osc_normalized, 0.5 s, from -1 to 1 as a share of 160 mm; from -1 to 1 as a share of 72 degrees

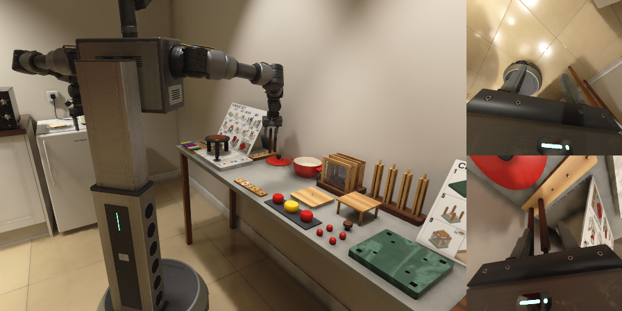R 646 -491 137, 33 10 -94, -28 96 0, 51. L 342 560 192, 0 0 -100, 96 -28 0, 68. Base. Camera -1002 -681 587, 91 23 -33, 25 -97 0

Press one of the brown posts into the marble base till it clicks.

[0.044, 0.009, -0.127, 0.002, 0.003, 0.001, 0.57, 0.000, 0.000, 0.000, 0.000, 0.000, 0.000, -0.24, 0.000, 0.000, 0.000]
